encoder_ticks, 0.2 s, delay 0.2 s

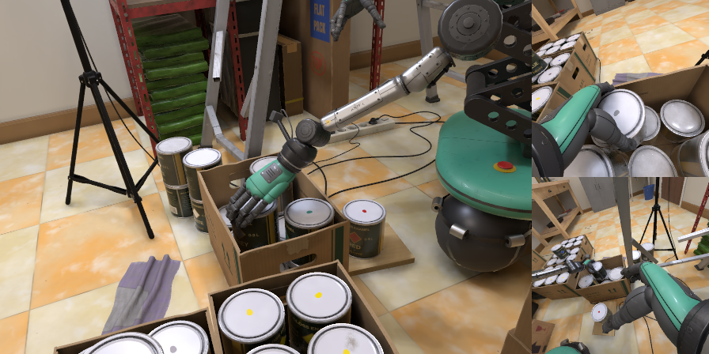R joints 27 34 -24 121 63 -55 26, 466 -12 542, -33 68 -65, 93 37 -8, 96, tips 15 -12 123, 21 106 124, 4 106 125, -13 107 122, -28 104 102. L joints 36 22 -8 51 -12 -24 86, 595 428 244, 29 -19 -94, -54 -84 0, 96, tips 15 3 124, 21 -116 116, 3 -116 120, -13 -112 119, -28 -111 98. Torso joints 15. Camera 235 1125 791, 37 -77 -52, -92 -39 -8
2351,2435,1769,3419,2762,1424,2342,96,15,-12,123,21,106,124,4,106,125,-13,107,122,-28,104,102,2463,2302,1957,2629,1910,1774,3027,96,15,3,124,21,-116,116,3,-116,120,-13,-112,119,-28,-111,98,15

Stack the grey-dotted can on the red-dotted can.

2349,2435,1770,3419,2763,1425,2340,96,15,-12,123,21,106,124,4,106,125,-13,107,122,-28,104,102,2444,2312,1958,2674,1925,1750,3019,90,15,-31,125,20,-99,122,5,-100,122,-11,-107,120,-28,-111,98,15
